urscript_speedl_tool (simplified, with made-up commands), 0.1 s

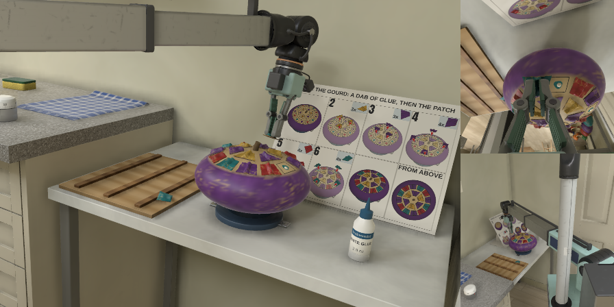R 121 242 1011, -14 98 -15, 74 1 -68, 5. Base. Camera 1215, 2 29 96, 100 -8 0

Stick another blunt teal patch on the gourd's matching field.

speedl(in_tool([-0.024, 0.047, 0.071, 0.05, -0.07, 0.04]), a=5)
rq_move(254)
set_base([0.000, 0.000, 0.00])
